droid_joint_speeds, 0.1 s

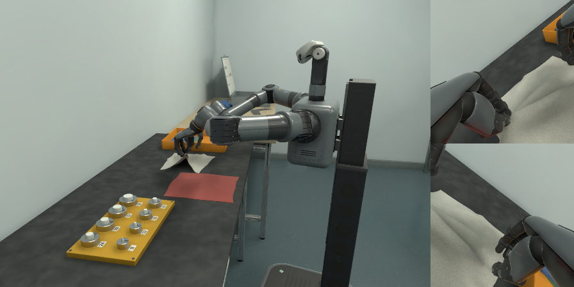R joints 84 58 -88 110 53 -51 72, 629 -44 56, 3 8 -100, 96 26 5, 16, tips 16 31 124, 25 63 124, 6 63 124, -14 63 121. L joints 72 70 -75 124 47 -71 89, 589 131 77, 6 -7 -100, -99 -13 -5, 0, tips 17 -40 122, 24 -48 124, 6 -48 125, -13 -48 121. Torso joints 566. Base. Camera -72 1352 523, 37 -89 -28, -92 -39 2

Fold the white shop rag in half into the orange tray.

[0.01, 0.01, 0.01, 0.01, 0.02, -0.01, -0.01, 0.73, 0.000, -0.013, 0.000, 0.001, 0.014, -0.001, 0.000, 0.015, -0.001, -0.001, 0.014, 0.000, 0.02, 0.05, 0.04, 0.05, 0.06, -0.03, -0.02, 1.00, 0.000, 0.000, 0.000, 0.000, 0.000, 0.000, 0.000, 0.000, 0.000, 0.000, 0.000, 0.000, 0.000, 0.000, 0.000, 0.00]
